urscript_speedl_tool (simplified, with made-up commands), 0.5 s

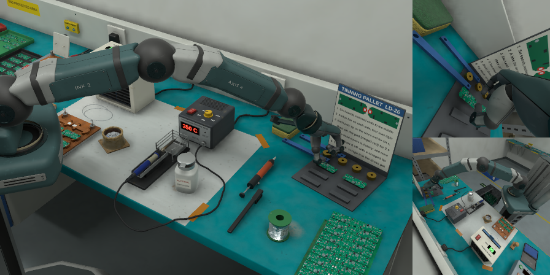R 338 879 1080, 21 94 -28, 84 -2 55, 14, tips 17 26 107, 17 67 108, 6 43 74. Base. Camera 917, 0 60 80, 100 0 0

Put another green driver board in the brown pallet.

speedl(in_tool([0.031, 0.002, 0.055, -0.01, 0.00, -0.02]), a=5)
rq_move(217)
set_thumb([0.000, 0.000, 0.000])
set_index([0.000, 0.000, 0.000])
set_middle([0.000, 0.000, 0.000])
set_base([0.000, 0.000, 0.000])
